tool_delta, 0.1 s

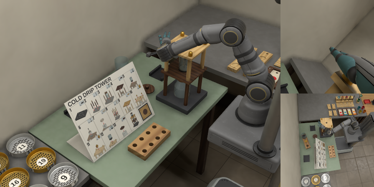R 115 942 1497, 3 84 54, 18 -53 83, 24, tips 47 87 62, 22 120 82, 4 127 88. Base. Camera 1237, 0 63 77, 100 1 0

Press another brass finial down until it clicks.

R500494511500500500501t500500500i500499501m500503496 B500500500
